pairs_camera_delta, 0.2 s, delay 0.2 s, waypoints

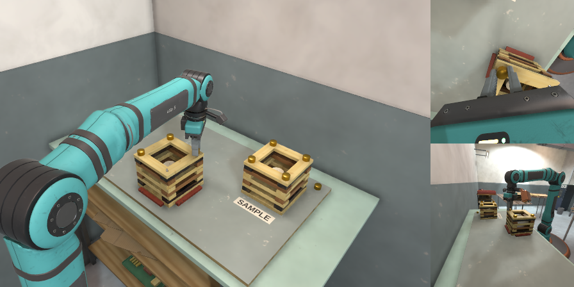R -62 19 1076, -3 83 56, -14 56 -82, 23. Base. Camera 789, 2 -82 -57

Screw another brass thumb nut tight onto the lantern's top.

position x=+0 y=+0 z=+0 rotation rx=-0.8 ry=+23.4 rz=+16.0 grip=-23 | base forward=+0 left=+0 turn_left=+0.0
